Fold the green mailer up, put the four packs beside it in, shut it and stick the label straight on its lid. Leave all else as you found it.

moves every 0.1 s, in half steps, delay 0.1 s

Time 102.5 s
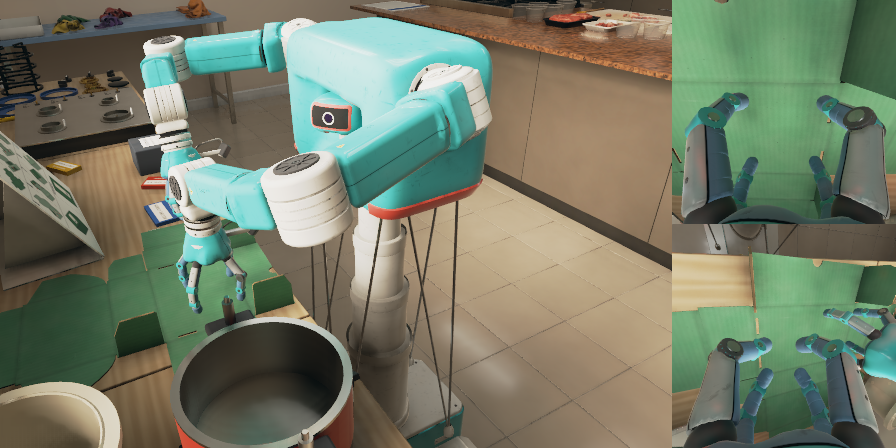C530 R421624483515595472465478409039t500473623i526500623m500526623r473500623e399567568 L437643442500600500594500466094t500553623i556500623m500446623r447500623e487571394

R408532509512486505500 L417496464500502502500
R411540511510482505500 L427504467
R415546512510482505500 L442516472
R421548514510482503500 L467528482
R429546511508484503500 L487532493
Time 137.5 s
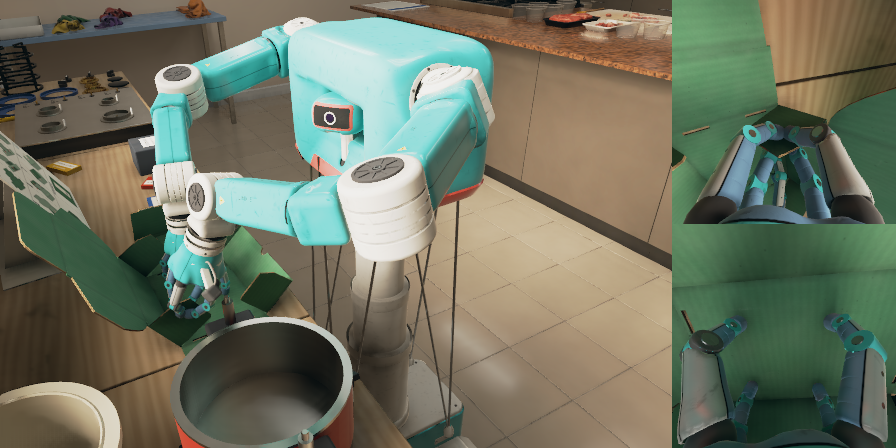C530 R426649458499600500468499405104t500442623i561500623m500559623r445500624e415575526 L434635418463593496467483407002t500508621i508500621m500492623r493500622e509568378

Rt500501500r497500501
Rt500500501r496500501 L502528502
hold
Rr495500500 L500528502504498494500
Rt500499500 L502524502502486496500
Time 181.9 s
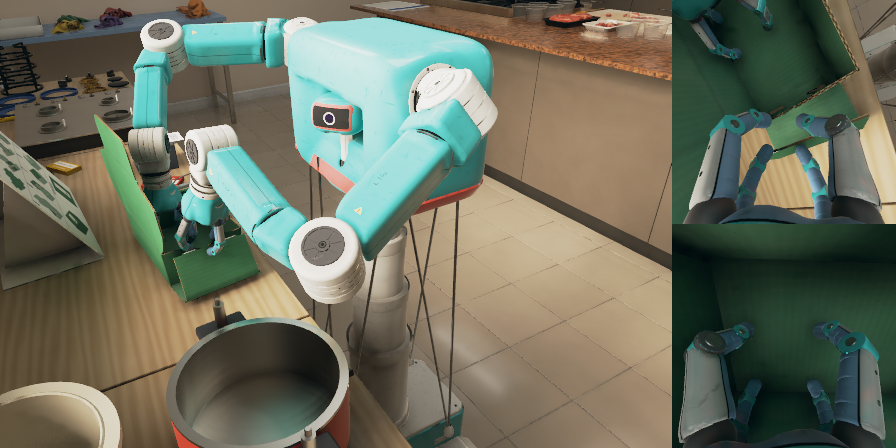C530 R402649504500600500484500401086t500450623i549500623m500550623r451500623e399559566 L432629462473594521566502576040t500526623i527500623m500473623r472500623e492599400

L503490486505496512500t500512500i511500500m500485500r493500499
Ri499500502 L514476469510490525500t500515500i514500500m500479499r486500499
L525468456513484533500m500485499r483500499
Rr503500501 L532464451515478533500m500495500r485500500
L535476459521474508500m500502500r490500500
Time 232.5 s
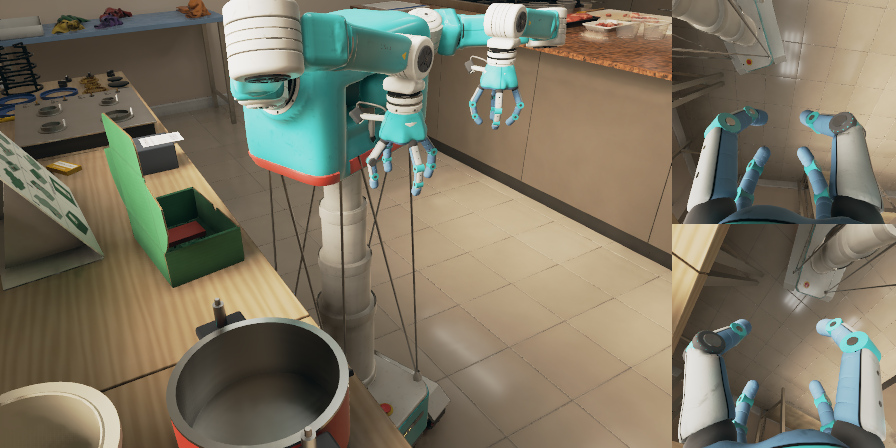C530 R522603471498600500594502534093t500447623i553500624m500553623r447500623e474531422 L585603545499600499519501598050t500532623i532500623m500468623r468500623e629563602

R494496502 L496496502 B443497428
B438498422
B434498417
L498498500 B431498415
B429498414
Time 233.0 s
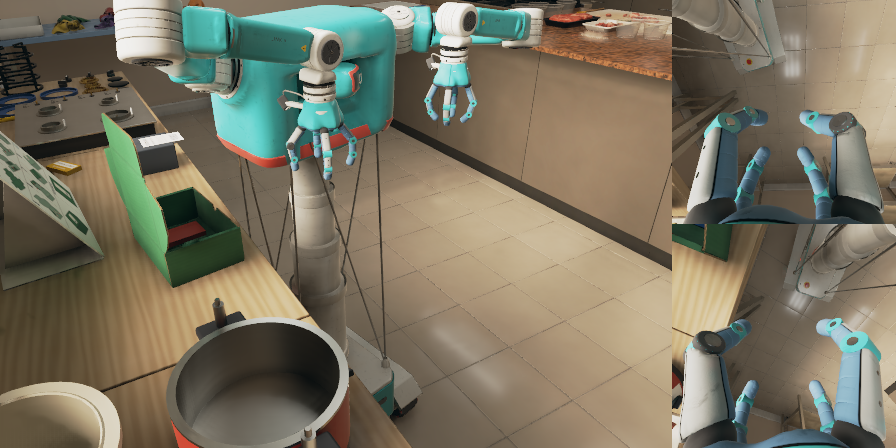C530 R484602493498600500599502516093t500447623i553500624m500553623r447500623e431531451 L560603554500600499537501593050t500532623i532500623m500468623r468500623e615563602

B427498412
B427498411
B429497412
B431497413
B434497415
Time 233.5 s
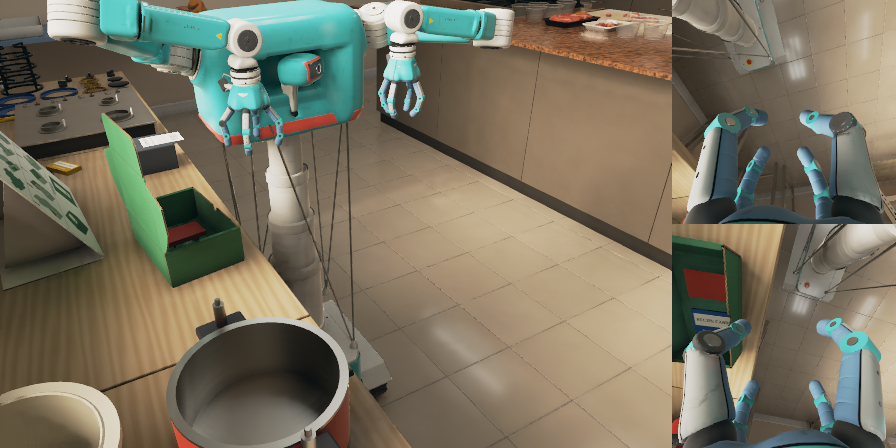C530 R446602526499600501600501495093t500447623i553500624m500553623r447500623e386531497 L534603569499600499556501583050t500532623i532500623m500468623r468500623e597563604

B438496418
B442496422
B448496426
B455495431
B461495436
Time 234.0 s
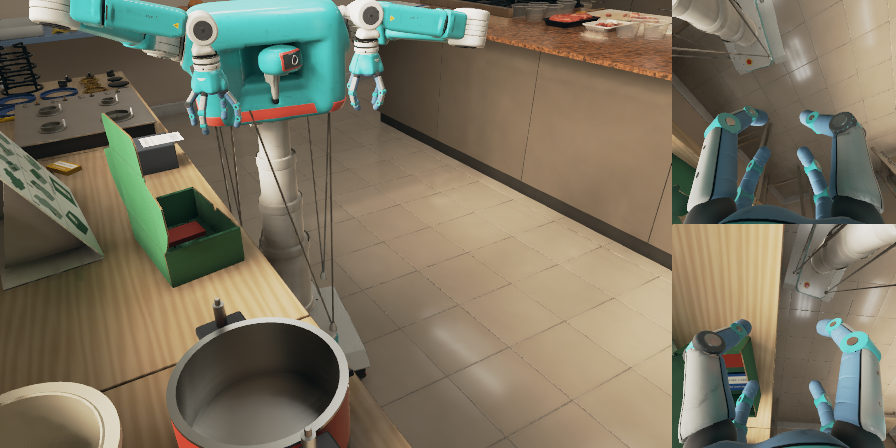C530 R421602559499600501597501477093t500447623i553500624m500553623r447500623e355531543 L514603586499600499570501571050t500532623i532500623m500468623r468500623e583563608

B468495441
L502498500 B476495448
R502498498 B484494455
B492494466
hold
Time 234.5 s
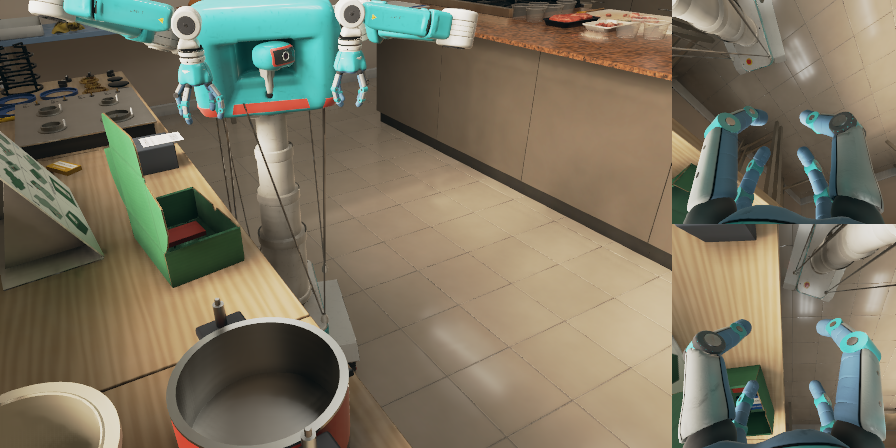C530 R409602576499600501594501466093t500447623i553500624m500553623r447500623e341531570 L505603592499600499578501563050t500532623i532500623m500468623r468500623e575563609

R502498498 L502500500
R504498500
L500496506
hold
hold
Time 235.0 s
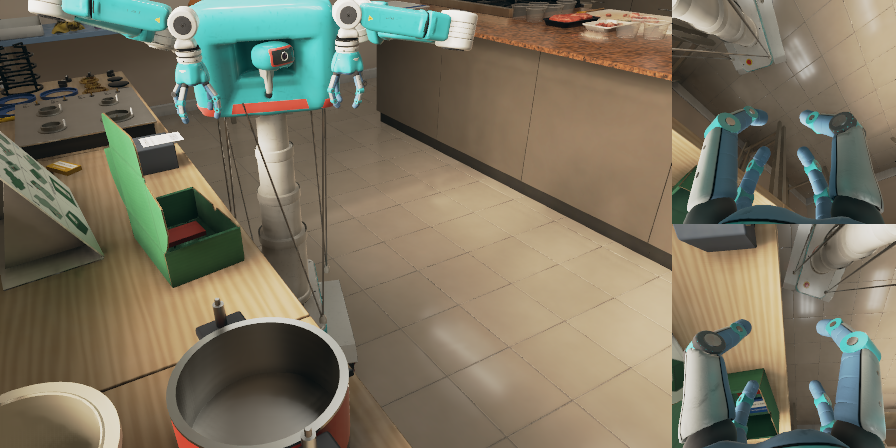C530 R408602577499600501593502463093t500447623i553500624m500553623r447500623e339531574 L504603591499600500579501561050t500532623i532500623m500468623r468500623e574563605

hold
hold
R498498502
hold
R490510497500510500500t500494500i506500500m500506500r494500500 B500500500
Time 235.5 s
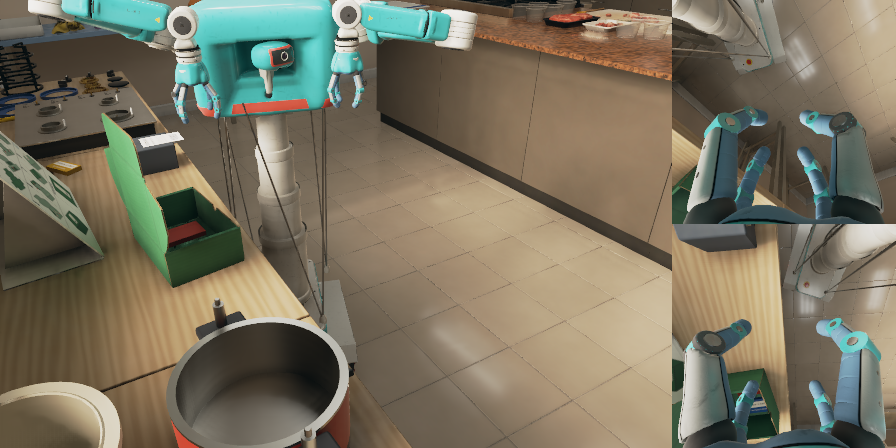C530 R408602577499600501593502464093t500447623i553500624m500553623r447500623e339531574 L504603591499600500579501561050t500532623i532500623m500468623r468500623e574563605

R469534488500526500500
R447554484498542498500
R434564477498552498500
R424560476498556498500
R412548483498558498500
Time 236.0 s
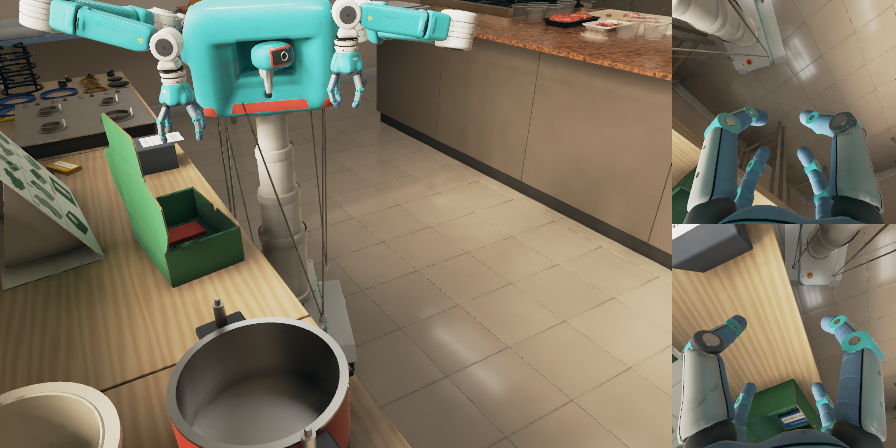C530 R395615573500600501575501434104t500441623i559500624m500559623r441500623e329537578 L504603591499600500579501561050t500532623i532500623m500468623r468500623e574563605

R403530491498560500500
R397512496500558500500
R396500502500556500500
R394498510500556500500
R397498520500556500500
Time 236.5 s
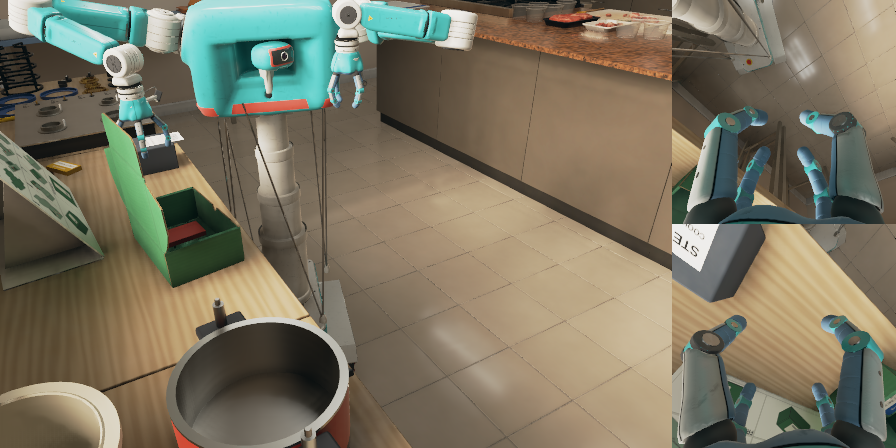C530 R368621571500600500529500404105t500441623i559500624m500559623r441500623e310541600 L504603591499600500579501561050t500532623i532500623m500468623r468500623e574563605

R398498528500556500500
R400498534500554500500
R403498539500554502500
R405500547500556502500e492498613
R408502551500556500500
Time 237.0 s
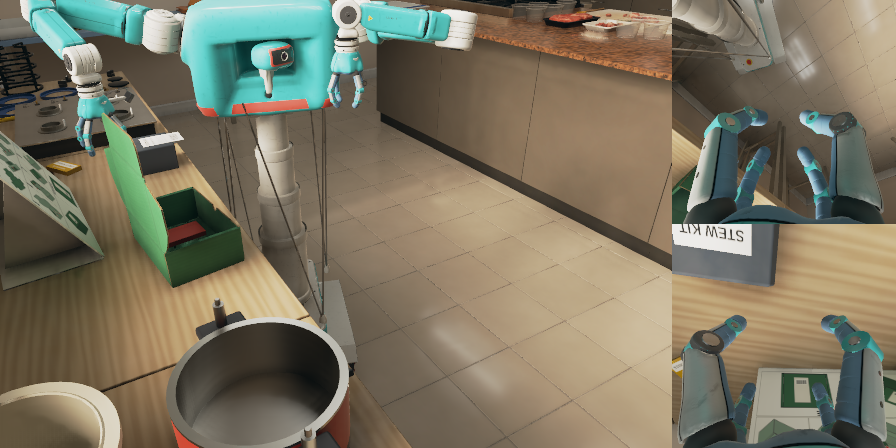C530 R338621582500600500471500404105t500441623i559500624m500559623r441500623e301539637 L504603591499600500579501561050t500532623i532500623m500468623r468500623e574563605

R410502553500554500500
R408502555500554500500
R410502555500556500500e522498581
R410502555500556500500e523498572
R410504553500556500500e522496558
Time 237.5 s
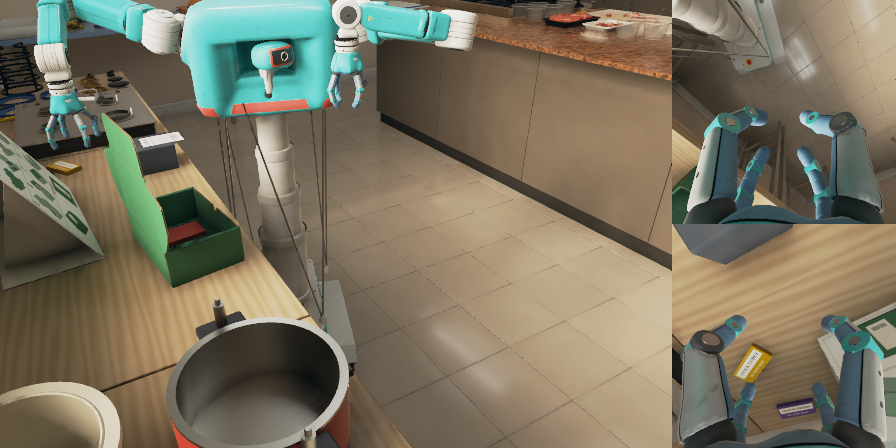C530 R316622595500600500430500428105t500441623i559500624m500559623r441500623e305539658 L504603591499600500579501561050t500532623i532500623m500468623r468500623e574563605

R412508553502556500500e521480535
R421520548502550500500e517466507
R437538537500540500500e505472486
R458550523500524500500e494484468
R479552512500510502500e487494461
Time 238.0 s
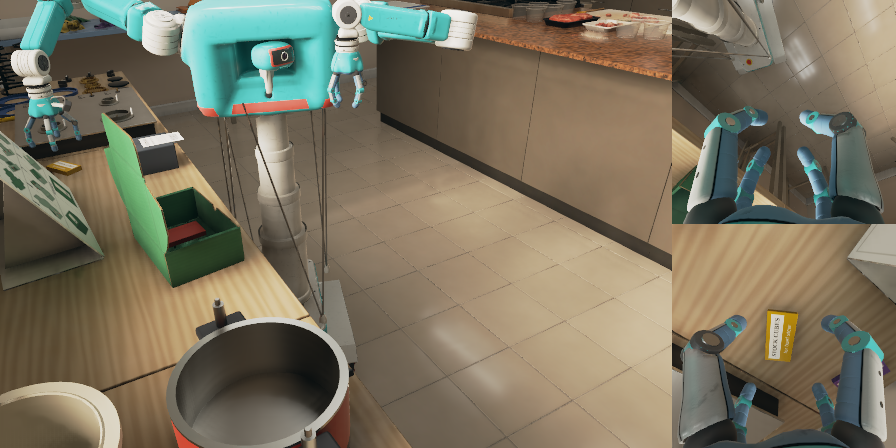C530 R294631608501600500406501467105t500441623i559500624m500559623r441500623e309533663 L504603591499600499579501561050t500532623i532500623m500468623r468500623e574563605

R492540505
hold
hold
R502498502
hold
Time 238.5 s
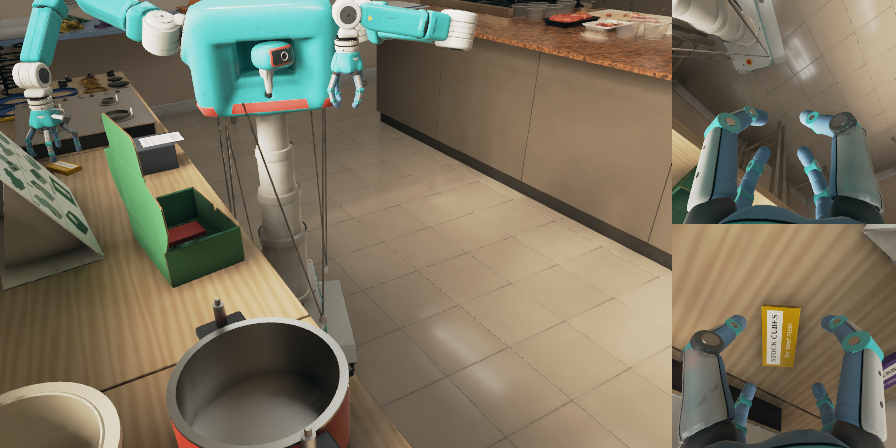C530 R293636609500600500405500468105t500441623i559500624m500559623r441500623e307533660 L504603591499600500579501561050t500532623i532500623m500468623r468500623e574563605

R500510504500502500500t500504500i498500500m500497500r503500500
R499532510500508500500t500508500i491500501m500491501r509500501
R499544512500510500500t500503500i498500500m500498500r502500500e489500463
R499542508500506500500t500498500r499500500e489500457
R500536504i503500499
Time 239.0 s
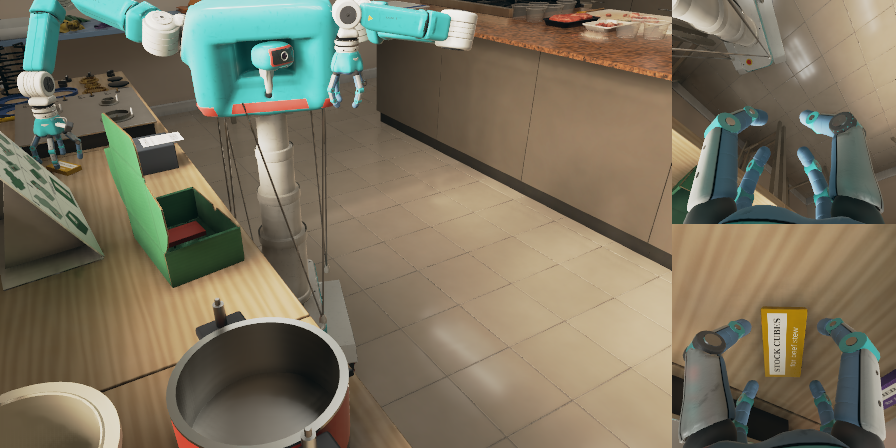C530 R293643611500600500404500473095t500446623i554500624m500554624r446500624e306533655 L504603591499600500579501561050t500532623i532500623m500468623r468500623e574563605

R500532502
R500522502
R500508500500502500500m500501500
Ri501500500
hold
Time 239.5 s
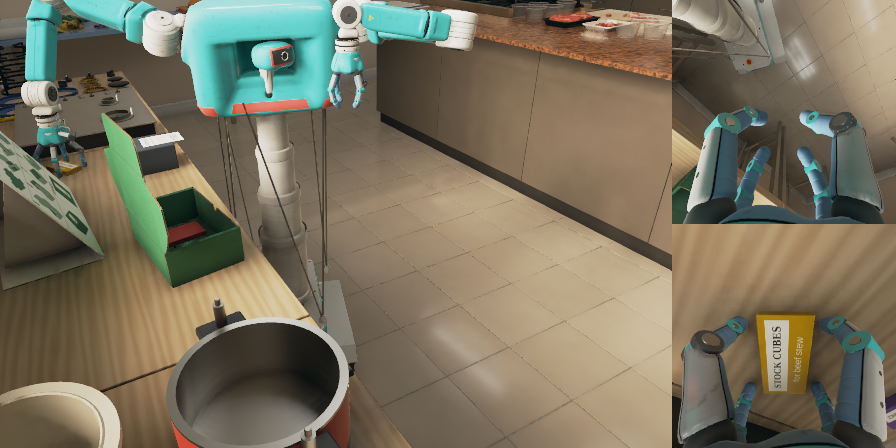C530 R293649611499600500403499474101t500442623i556500623m500557623r442500623e304535649 L504603591499600499579501561050t500532623i532500623m500468623r468500623e574563605

Ri502500500r501500500
Rt500509500i491500500m500492500r509500500
R498500502t500512500i487500500m500488500r512500500
R498498502t500512500r513500500
R500498500t500509500i487500500m500488500r513500500
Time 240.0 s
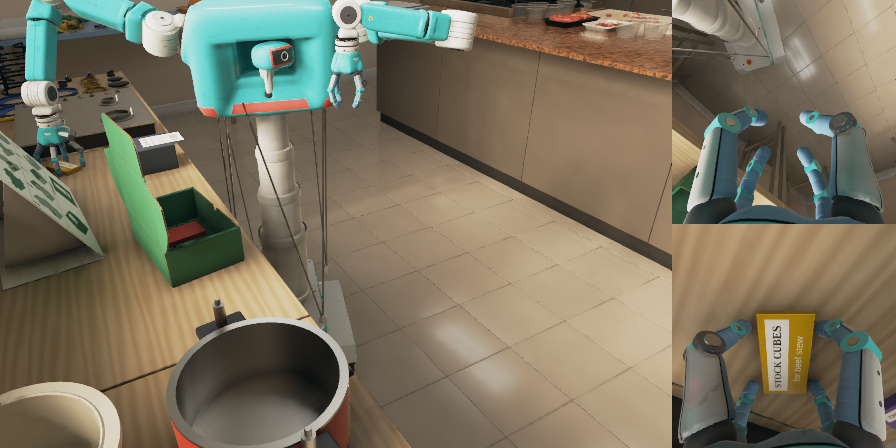C530 R293649611500600500403500474088t500449623i549500623m500551623r449500623e304535649 L504603591499600500579501561050t500532623i532500623m500468623r468500623e574563605

Ri488500500m500488500r513500500
Rt500504500i488500500m500488500r512500500
Rt500494500i499500500m500495500r501500500
Rt500498500i495500499m500495499r506500499
Rt500504499i490500498m500490498r512500498
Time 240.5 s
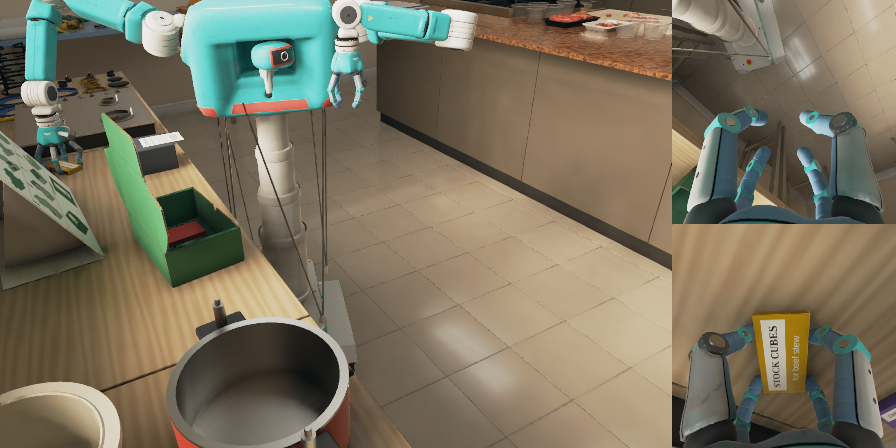C530 R293648611499600500403500474076t500452624i540500623m500542623r457500623e304535649 L504603591499600500579501561050t500532623i532500623m500468623r468500623e574563605

Rt500509499i485500497m500485497r517500497
R500488500
R500470500
R500452502
R500442504
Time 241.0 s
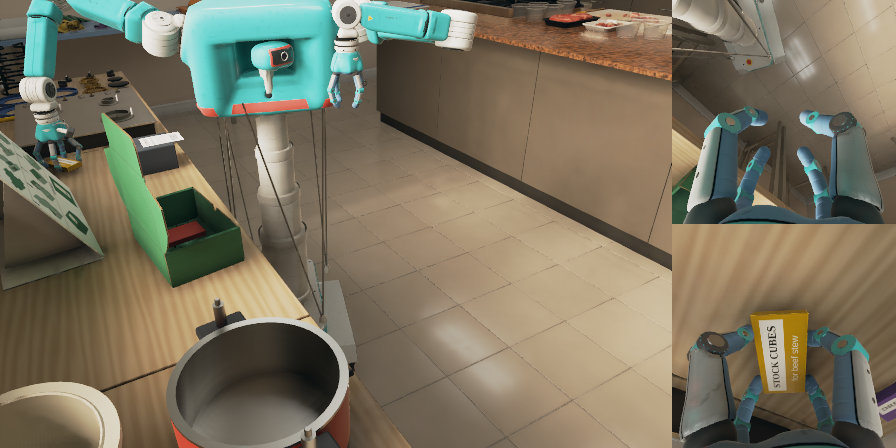C530 R293645611500600500403500474073t500454623i537500623m500540623r459500623e305534651 L504603591499600500579501561050t500532623i532500623m500468623r468500623e574563605

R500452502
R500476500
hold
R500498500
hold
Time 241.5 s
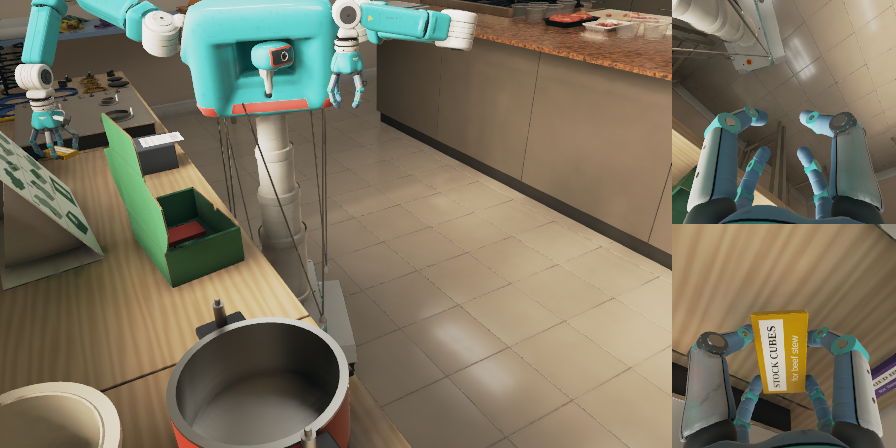C530 R293637611500600500403500474073t500454623i537500623m500540623r459500623e308530658 L504603591499600500579501561050t500532623i532500623m500468623r468500623e574563605

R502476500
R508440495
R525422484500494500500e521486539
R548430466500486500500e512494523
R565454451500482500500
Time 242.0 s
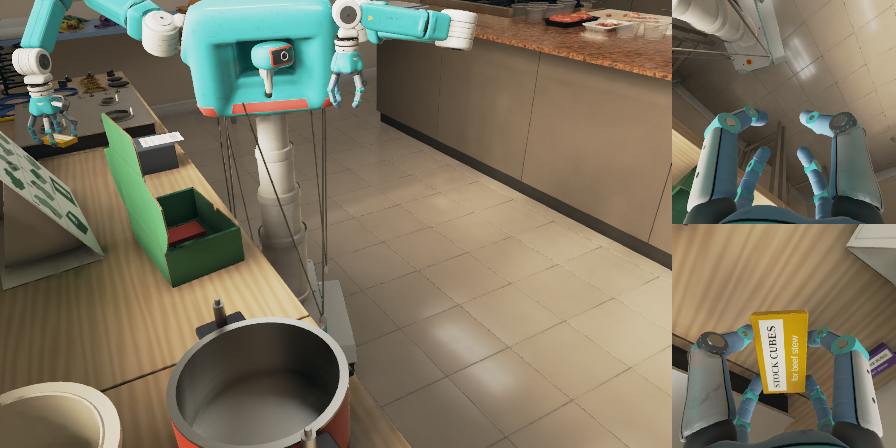C530 R297625608500600500404500471072t500454623i537500623m500540623r459500623e311528663 L504603591499600499579501561050t500532623i532500623m500468623r468500623e574563605

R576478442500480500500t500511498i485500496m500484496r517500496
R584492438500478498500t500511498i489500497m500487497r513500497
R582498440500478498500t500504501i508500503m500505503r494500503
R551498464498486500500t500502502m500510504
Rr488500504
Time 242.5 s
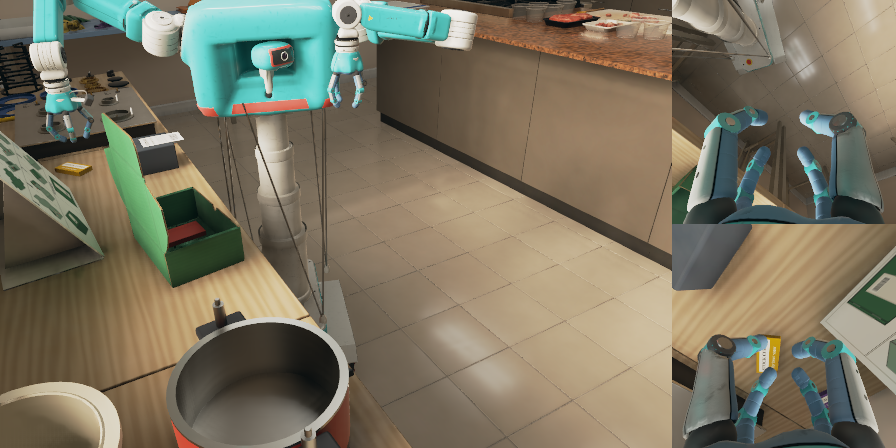C530 R318621592500600500412500453044t500467622i524500621m500524621r476500621e307530654 L504603591499600500579501561050t500532623i532500623m500468623r468500623e574563605

hold
R500498502t500499500i503500500m500503500r497500500
R491504509500502500500t500491500i510500500m500510500r490500500
R477514520500504500500t500482500i518500500m500518500r482500500
R468520530500506500500t500479500i521500500m500522500r478500500
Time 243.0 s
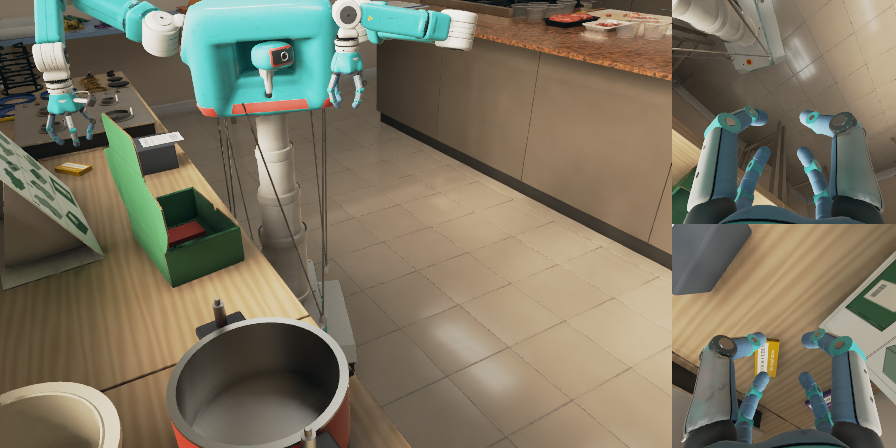C530 R317622593500600500411500453060t500463623i536500623m500536623r464500623e307530653 L504603591499600500579501561050t500532623i532500623m500468623r468500623e574563605

R466522533500506500500
R466522531500506500500
R466522531500506500500
R466524531500506500500i502500500m500501500
R466526531500506500500
